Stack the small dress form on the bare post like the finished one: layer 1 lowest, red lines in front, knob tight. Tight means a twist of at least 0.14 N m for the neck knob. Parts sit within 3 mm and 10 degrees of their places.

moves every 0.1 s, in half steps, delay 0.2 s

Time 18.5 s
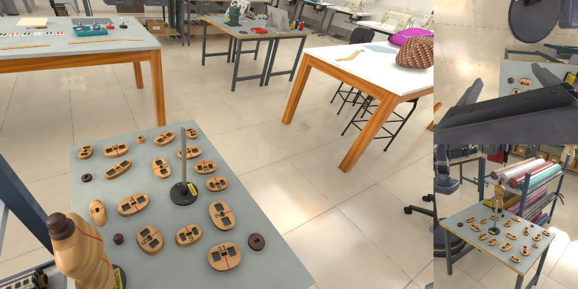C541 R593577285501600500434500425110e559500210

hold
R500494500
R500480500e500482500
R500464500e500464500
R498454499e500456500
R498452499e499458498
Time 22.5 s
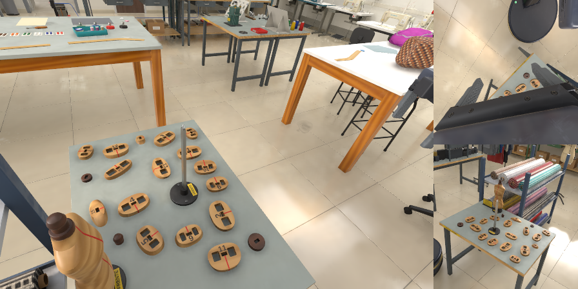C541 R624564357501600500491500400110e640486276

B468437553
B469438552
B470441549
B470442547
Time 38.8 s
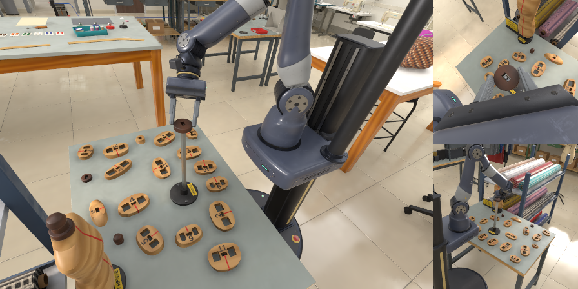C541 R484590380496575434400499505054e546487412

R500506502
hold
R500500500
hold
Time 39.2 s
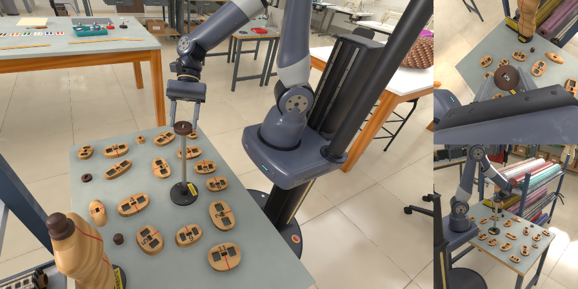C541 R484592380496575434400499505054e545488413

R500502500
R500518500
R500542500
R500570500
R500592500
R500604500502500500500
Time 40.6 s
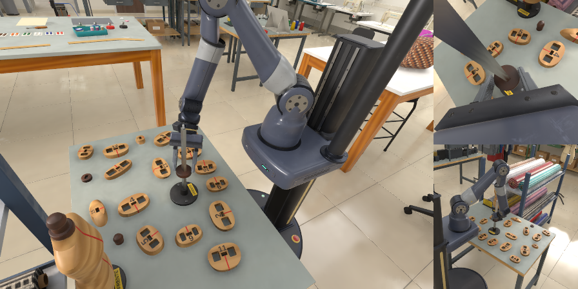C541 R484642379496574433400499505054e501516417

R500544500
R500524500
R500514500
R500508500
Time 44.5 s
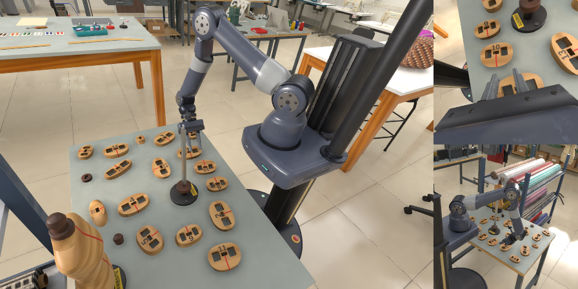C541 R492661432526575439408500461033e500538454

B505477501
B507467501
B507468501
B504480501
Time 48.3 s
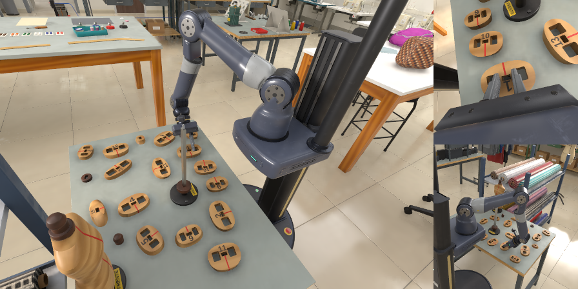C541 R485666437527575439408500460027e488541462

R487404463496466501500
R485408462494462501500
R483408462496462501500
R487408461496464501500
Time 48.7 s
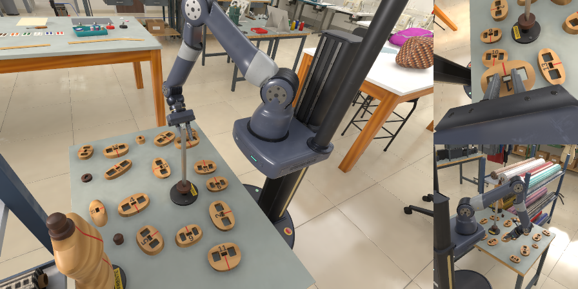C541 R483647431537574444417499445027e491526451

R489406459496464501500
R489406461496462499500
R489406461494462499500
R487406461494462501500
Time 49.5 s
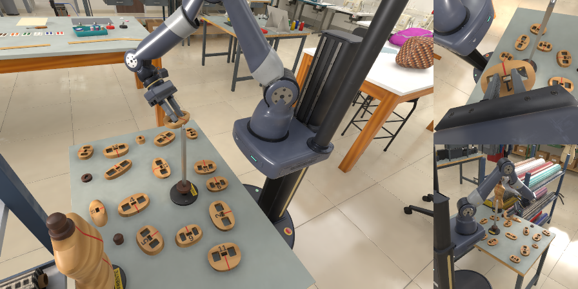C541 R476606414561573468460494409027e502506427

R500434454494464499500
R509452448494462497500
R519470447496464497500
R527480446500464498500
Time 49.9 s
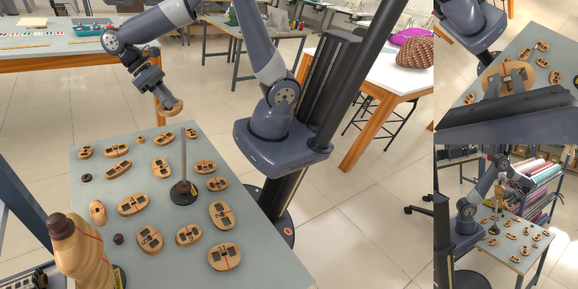C541 R474587405568572484487490401027e506503418

R532486450502464500500
R532490454506464503500
R529490458509464507500
R527492460509466509500
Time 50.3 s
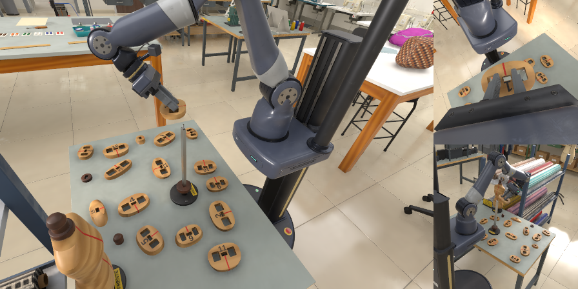C541 R479582392570571506518490402027e511501406

R526496464509468511500
R521508473507474509500
R512526486503486506500
R503528496500494502500
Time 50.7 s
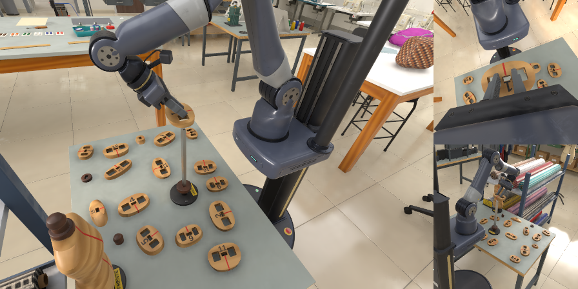C541 R484581384562574526540499408027e516499400

hold
R500502502
hold
hold
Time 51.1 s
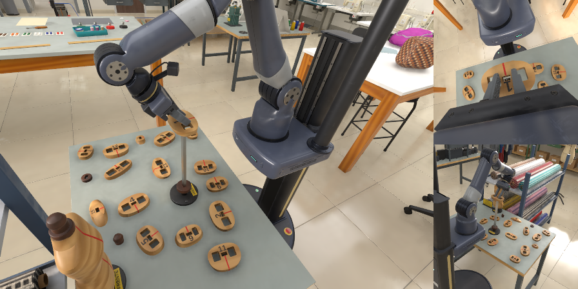C541 R486586382558575532547501412027e516500397

hold
hold
hold
R502498502
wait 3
R500502502
R501506504500500502500
R501510504501500504500
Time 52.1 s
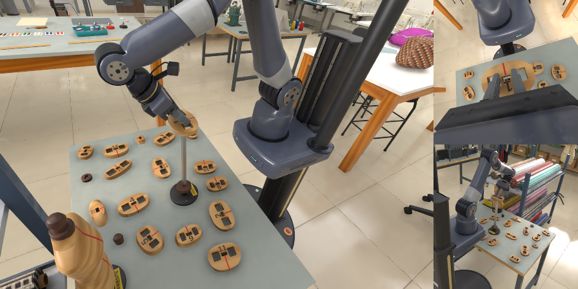C541 R486586382558575532547501412027e516500397

R500510502499500504500
R500510502
R502510502
R502512502
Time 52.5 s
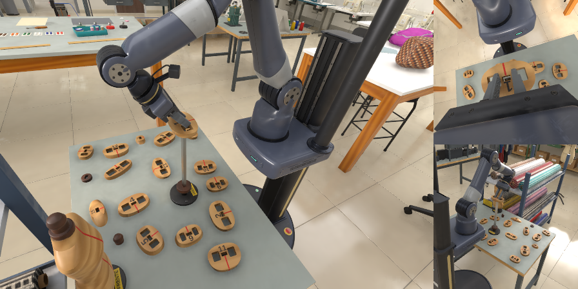C541 R486588382557576532547502412027e516500397

R500510502
R500510502
hold
hold
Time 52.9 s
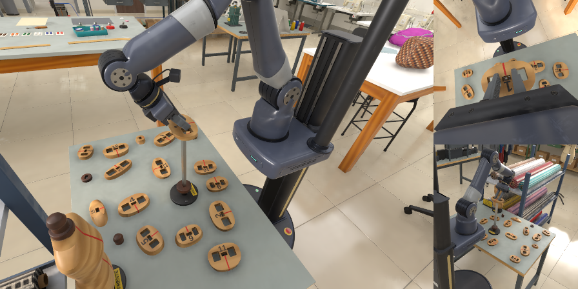C541 R486590382557576531547502412027e515500397

hold
R502522502
R502546502
R500572500
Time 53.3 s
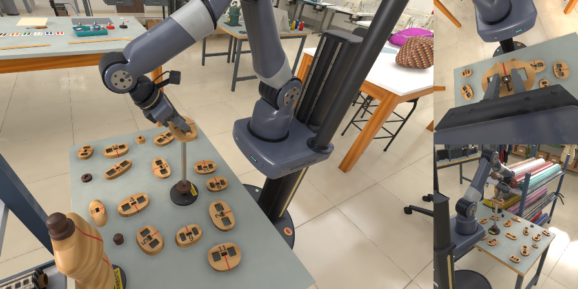C541 R486591382557576531547502412027e515501396

R500590500
R500600502
R500600502
R500598500
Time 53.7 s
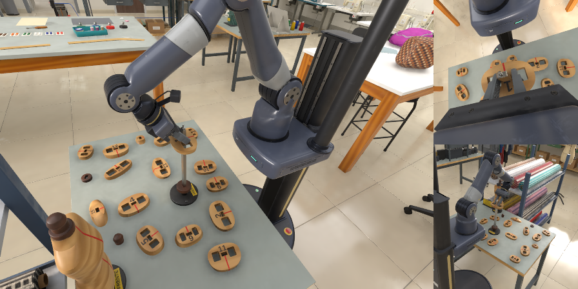C541 R485606382557576532547502412027e508507393

R500600500
R500600502
R500600502
R500596500
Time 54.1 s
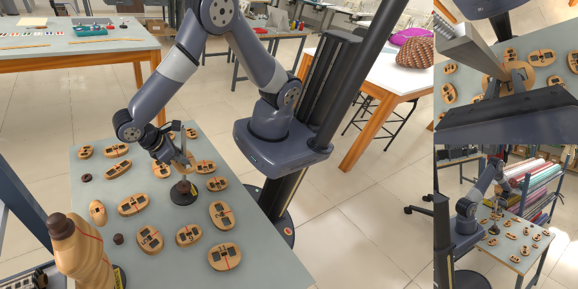C541 R485631382557576532547501412027e496522387

R500588500
R500562502
R500536502
R500520500498500502500
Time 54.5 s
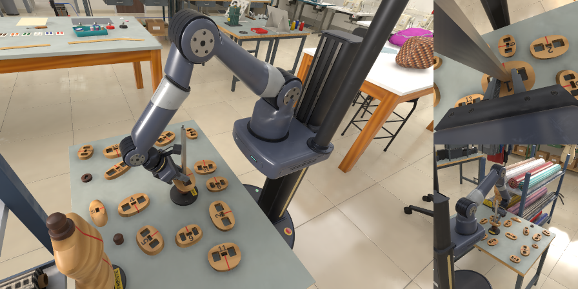C541 R485650382557576532547501412027e490533384

R500514500
R500504502500500502500
hold
hold
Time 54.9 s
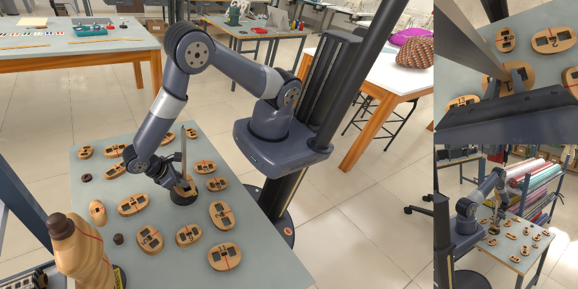C541 R485656382557576531547501412027e488537383

R500498502500500500500
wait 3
R500500502500500500510
R500500500500500500506
hold
R502498502
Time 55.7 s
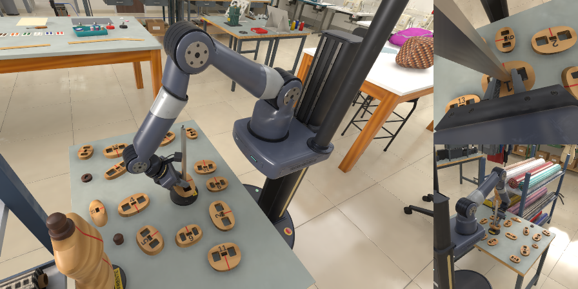C541 R485656382556577531547501412028e488537383

hold
hold
R496494499
R487480494
R476464485
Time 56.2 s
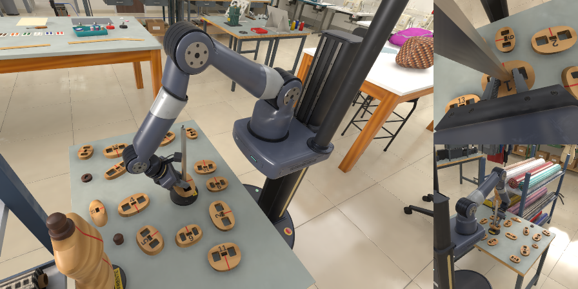C541 R485656382556577531547501412033e488537383

R464446474
R470448457498502500500
R508478436496506499500
R549508429496508499500
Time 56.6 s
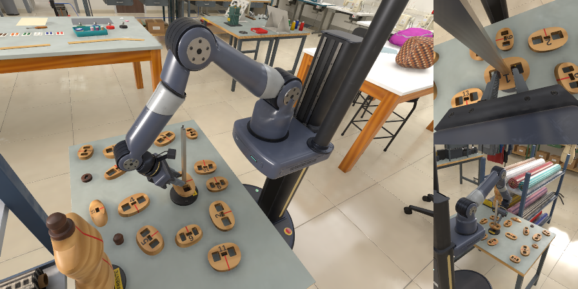C541 R480648378556577531547502412033e489535383

R575524442498506498500
R585530457500504498500
R588532462502504498500
R588534464502504498500
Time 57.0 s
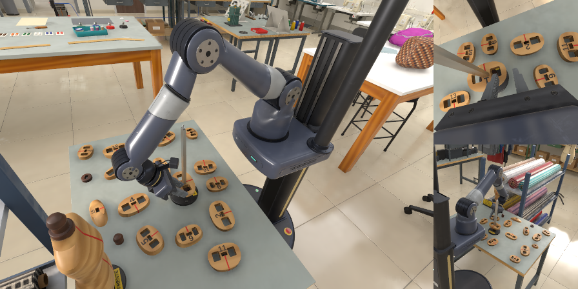C541 R487648364558577527543499410033e494534376

R588536466504504498500
R580538478
R558536495500502500500
R535528508
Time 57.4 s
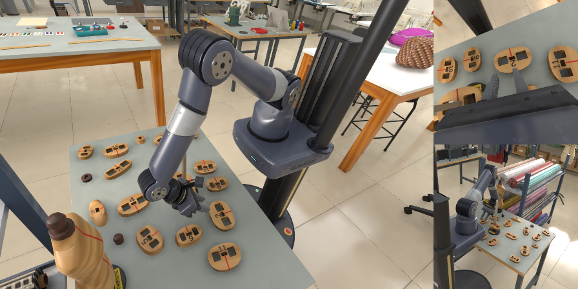C541 R507656356560575527541501409033e500537366

R515514506
hold
R500498502500500500500
hold
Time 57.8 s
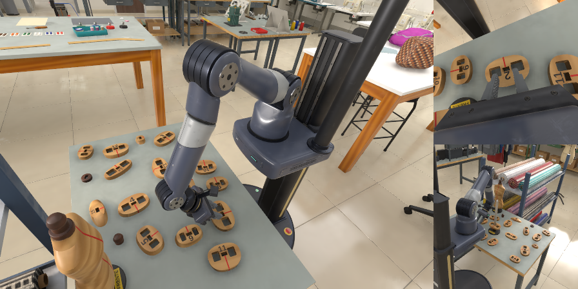C541 R515662356560575527540501408033e502540362

R504504503
R517520510
R528532515
R530534514
R524526511
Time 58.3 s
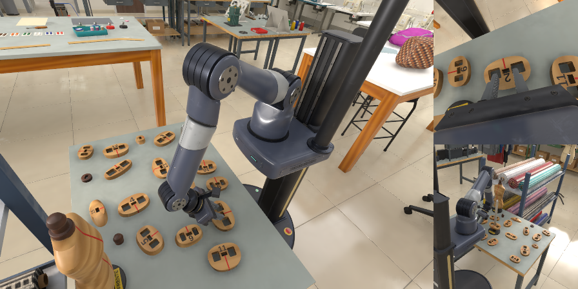C541 R518665357561575527540501408033e502541361

hold
R502502504
hold
hold
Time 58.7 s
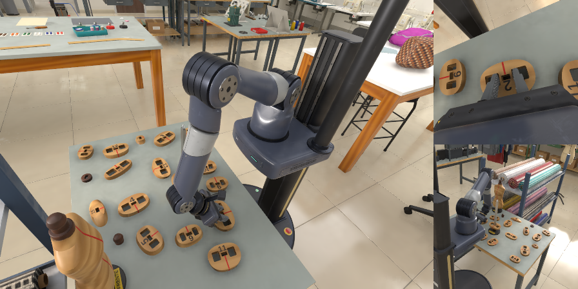C541 R522670358561575527540501408033e502545359

R500500502500500500467
hold
hold
hold
R502498502
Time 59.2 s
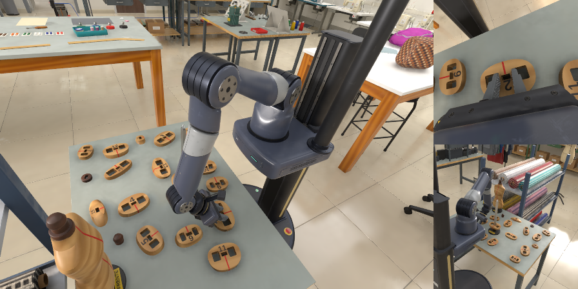C541 R521670358561575527540501408027e502545359

R502496502
R500488502
R500466502
R496440502
R484414504
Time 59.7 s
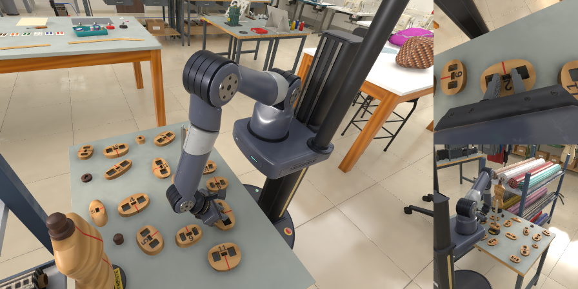C541 R522668358561575527540501408027e502544359

R473400508
R465396511
R461398513502498498500
R459398511502498500500
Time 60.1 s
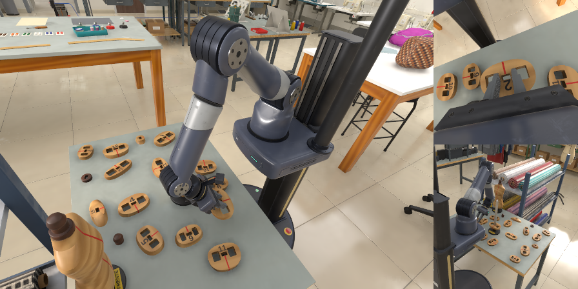C541 R517649359560575527540501408027e505530365

R457398512
R457400512500498500500
R457400512502496500500
R455398510502496500500
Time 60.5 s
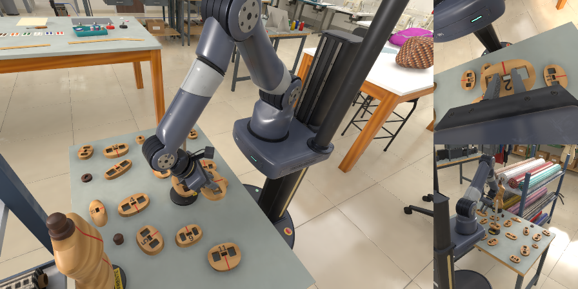C541 R508627362560575528541501409027e510516376

R459398507502496500500
R469398498504498499500
R481396492506500501500
R489392491
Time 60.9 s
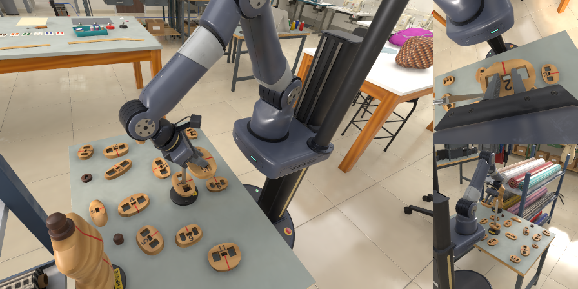C541 R499605363559575530543503410027e514506384

R485402508504500499500
R468438546501498496500
R452468579499496496500
R449484593496494497500
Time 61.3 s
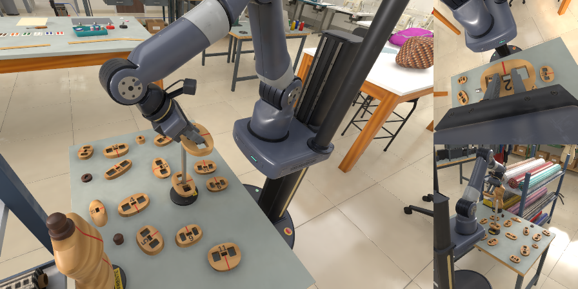C541 R495584364558575533543506410027e520500389

R460500582494494499500
R476522549496496501500
R492532517498498500500
R499522504
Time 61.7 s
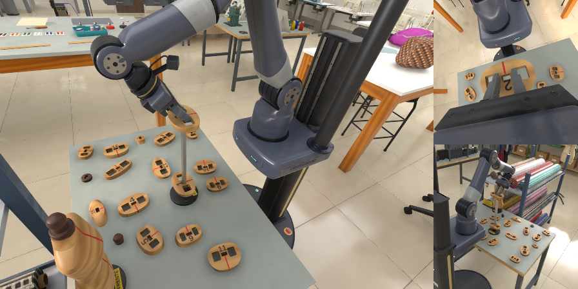C541 R486582381559574532546502411027e518499397

hold
hold
hold
R502500500
R502504500
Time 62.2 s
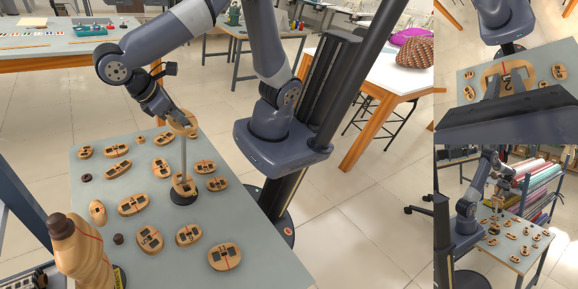C541 R485586382559575532546501411027e516500397

R502510502500500502500
R502510502
R500510502
R500510500
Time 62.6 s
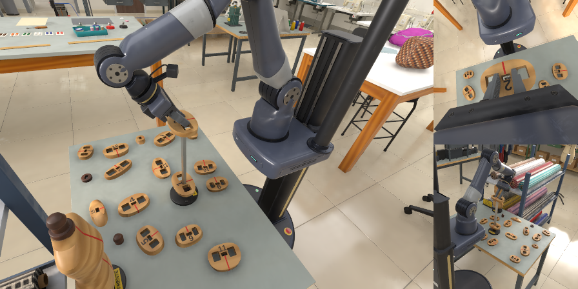C541 R485587382558575532546502411027e515500397

R500510500
R502510502
R502510502
R500510502
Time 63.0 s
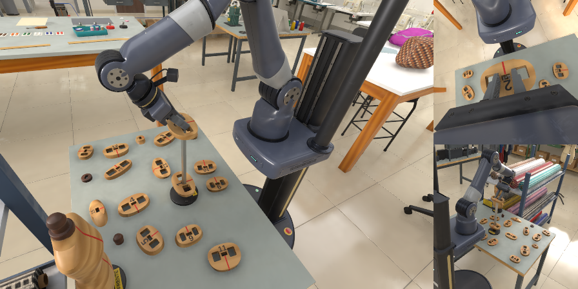C541 R485590382558575532546502411027e514501396

R500506502
hold
hold
R502524502
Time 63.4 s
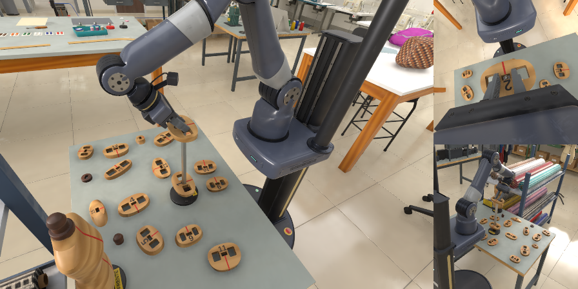C541 R485592382558575532546502411027e514502396

R502554502
R500580502
R500598500
R500608500500500502500
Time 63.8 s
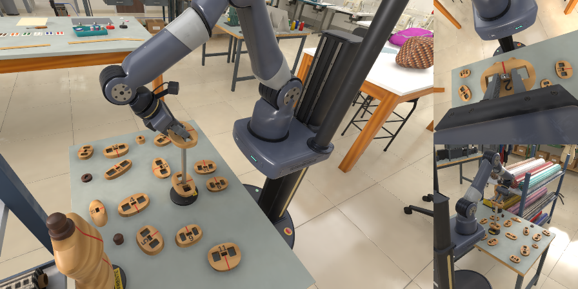C541 R485599382558575532546502411027e511504395

R500608502
R500608502
R500608502
R500606500
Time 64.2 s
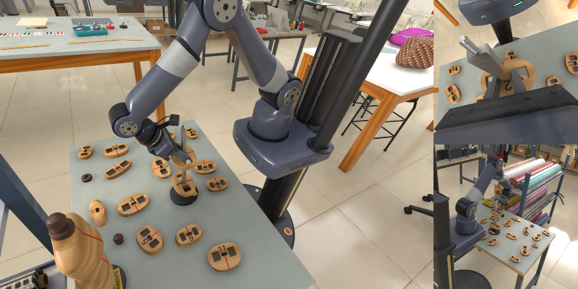C541 R485626382558575532546502411027e499518388

R500600500
R500578500
R500552502
R500530502
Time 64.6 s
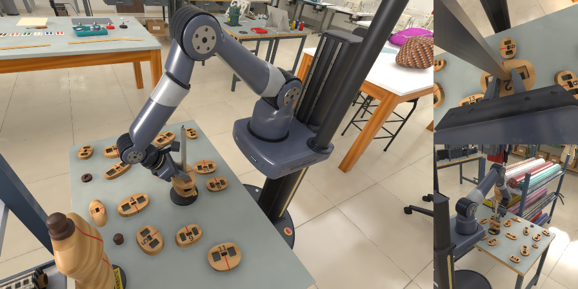C541 R485646382558575532546502411027e492530384

R500516502
R500506500
hold
hold
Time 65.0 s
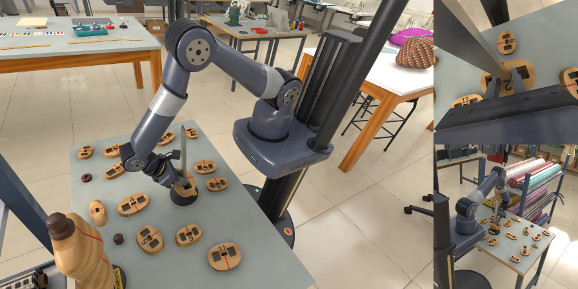C541 R485652382558575532546502411027e489536383

R500498500500500500510
R500498500500500500506
hold
hold
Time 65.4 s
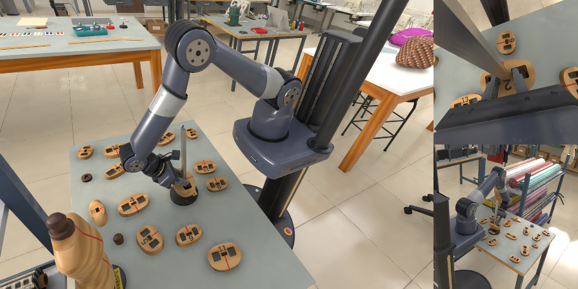C541 R484652382558575532546502411036e489536383

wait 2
R498496500
R487482496
R477468491
R459454497500504500500
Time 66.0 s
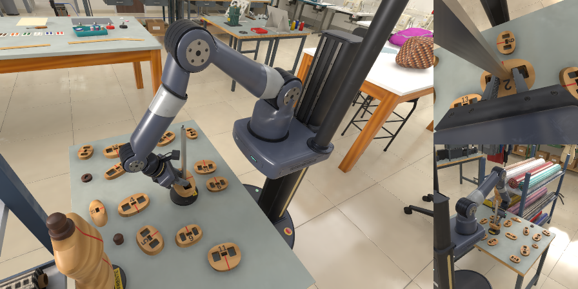C541 R484652381558575532546502411033e489536383

R445450511500512500500
R448472547500522500500
R460502580500528498500
R466514593500532498500
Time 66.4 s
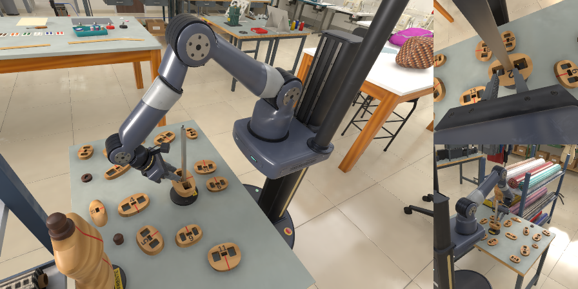C541 R474642382560575529541502409033e487534390

R464514595500534498500
R464514595500532498500
R466516595500532498500
R468516595502532500500
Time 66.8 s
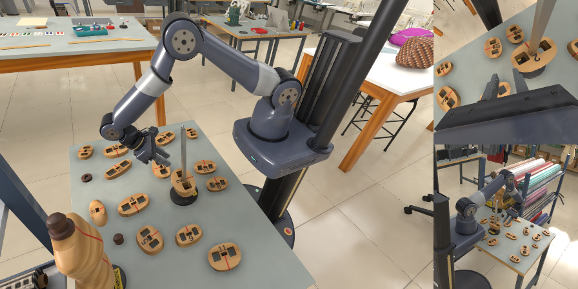C541 R467645400566574515520502402033e481537403

R468516595502532500500
R468518597500532500500
R468516595500532500500
R468516595500532502500
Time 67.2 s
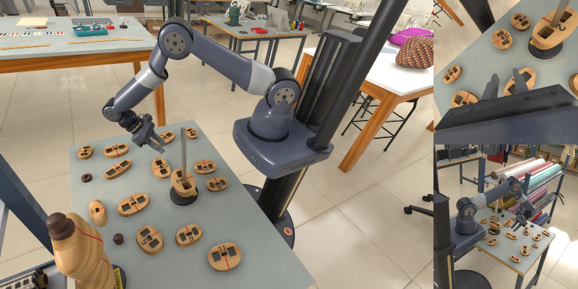C541 R459648421568573498496502400033e476544421

R470516597500532502500
R472518596500534502500
R472520596500534502500
R472520596500534502500
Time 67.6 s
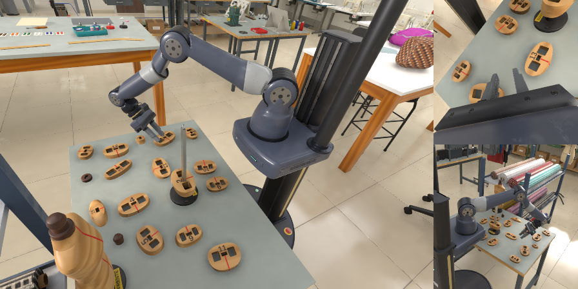C541 R452652442565573481471501404033e475553440

R477522590500532502500
R495528555502522502500
R512534519502510502500
R514522500500504502500
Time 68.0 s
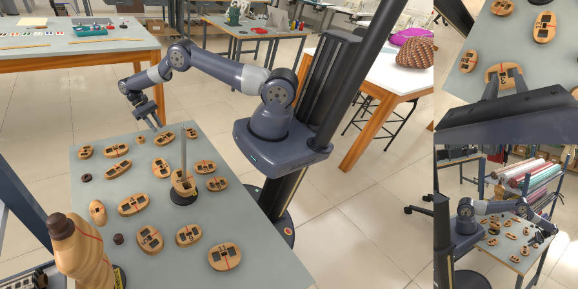C541 R446657463557574465447501415033e478568456

hold
hold
hold
hold
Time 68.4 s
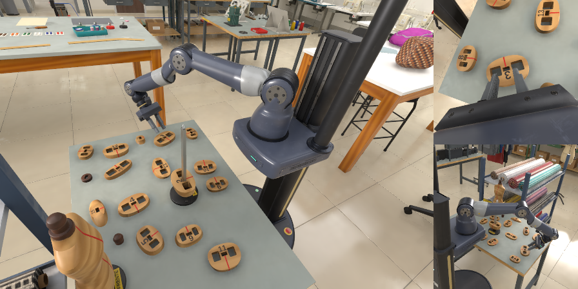C541 R448662466555575462443501418033e479571459

hold
R502498498
R501498496
hold
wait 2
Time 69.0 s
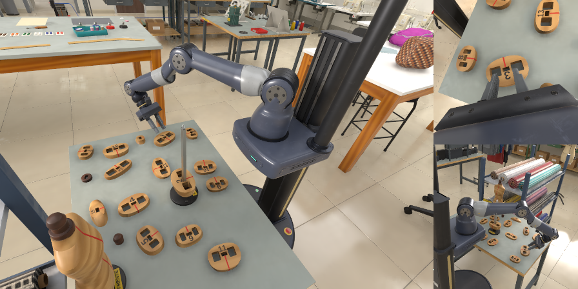C541 R447661465555575463443501418033e479570458

R513516492
R526532485
R530536480
R524528483
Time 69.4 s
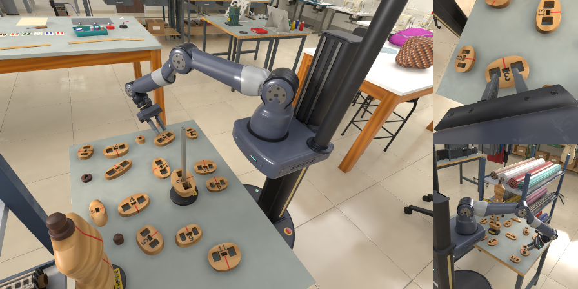C541 R449664464555575463443501418033e479570458

R515516490
hold
R502500500
hold
